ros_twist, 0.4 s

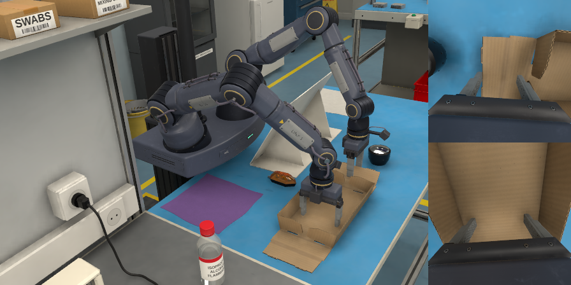R 534 -87 15, 0 0 -100, 100 4 0, 99. L 523 184 41, 1 -4 -100, 5 -100 4, 72. Base. Camera 1032 -1103 880, -59 66 -47, 77 63 -8

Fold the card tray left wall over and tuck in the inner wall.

right_twist: {linear: {x: 0.000, y: 0.000, z: 0.000}, angular: {x: 0.00, y: 0.00, z: 0.00}}
right_gripper: {position: 0.100}
left_twist: {linear: {x: 0.000, y: -0.003, z: 0.004}, angular: {x: 0.00, y: 0.00, z: 0.00}}
left_gripper: {position: 0.070}
cmd_vel: {linear: {x: 0.000, y: 0.000}, angular: {z: 0.000}}
